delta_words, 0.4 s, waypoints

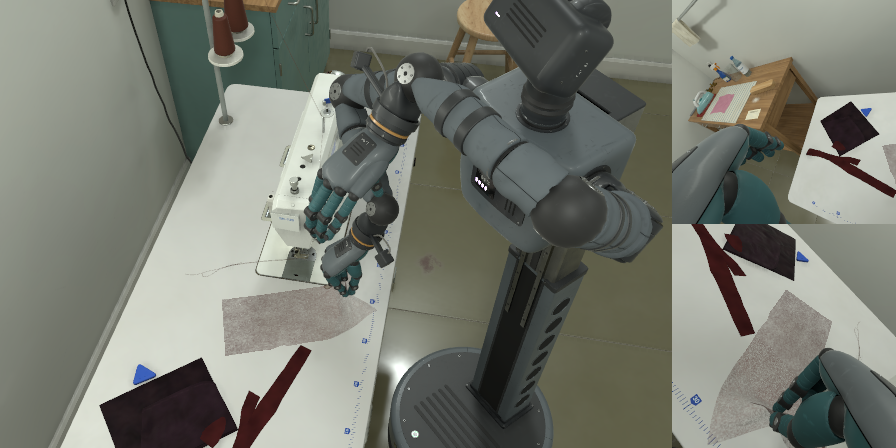R 7 1201 836, 16 98 -7, -98 15 -15, 0, tips 15 39 125, 17 51 126, 7 44 66, -10 40 59, -21 39 53. L 4 753 671, 0 100 0, 83 0 56, 96, tips 15 12 123, 21 -106 124, 4 -106 125, -13 -107 122, -28 -104 102. Camera 1264, -1 76 65, 100 1 0

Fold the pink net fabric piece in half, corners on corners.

R left 2 up 3 near 1 tipaway 0 open 1t501512496i502489495m500501497r500501498l500501498 L right 1 tipaway 0
